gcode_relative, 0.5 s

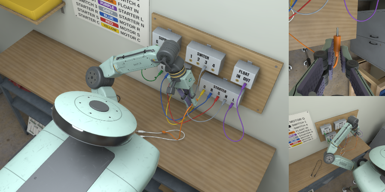R 524 -133 404, 7 -45 -89, -4 -90 44, 10. Base. Camera -239 -437 1410, 52 37 -77, 56 -83 -1

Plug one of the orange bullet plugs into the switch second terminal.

G91 G1 X13.5 Y11.6 Z32.4 A-1.1 B0.6 C2.2 S0.0
